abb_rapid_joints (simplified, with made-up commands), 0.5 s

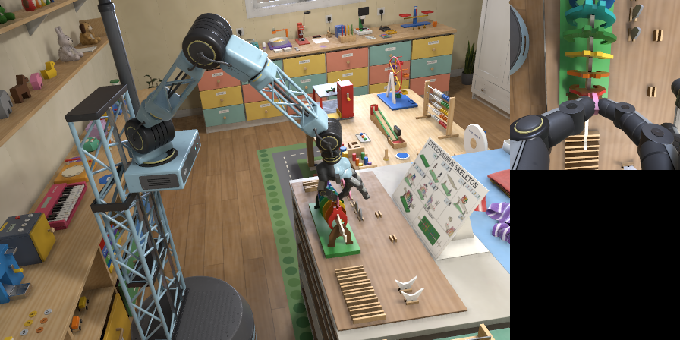R joints 37 44 30 106 -11 34 -14, 715 -98 232, 9 23 -97, 98 14 12, 0, tips 0 -11 175, 30 96 176, 0 11 177, -30 95 176. Torso joints 618. Camera 611 -1371 1071, -12 87 -48, 99 7 -12
MoveAbsJ [36.7,43.7,29.7,105.5,-11.1,33.6,-14.0], v10, fine, tool0;
g_MoveTo 0.0;
Set_thumb [0.0,-11.1,174.8];
Set_index [30.3,95.6,176.3];
Set_middle [0.0,10.9,177.2];
Set_ring [-30.3,95.2,175.9];
Set_torso [618.1];

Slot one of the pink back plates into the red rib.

MoveAbsJ [35.7,44.1,28.8,105.5,-11.5,33.5,-13.4], v10, fine, tool0;
Set_thumb [0.0,16.6,159.0];
Set_index [30.3,95.5,176.4];
Set_middle [0.0,-30.7,149.3];
Set_ring [-30.3,94.9,176.1];
